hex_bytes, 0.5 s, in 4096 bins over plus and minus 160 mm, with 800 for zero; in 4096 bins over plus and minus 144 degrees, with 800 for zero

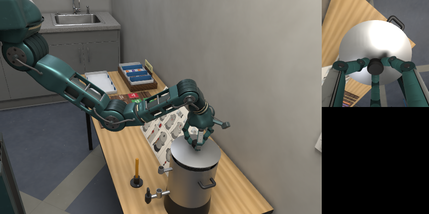R 173 636 790, 0 100 0, -88 0 -47, 29, tips 0 -23 151, 20 11 152, -20 11 152. Base. Camera 1734, 3 52 85, 100 -6 0

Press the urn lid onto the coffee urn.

7F37EE966802809800E81800800800800800800800800800800800800
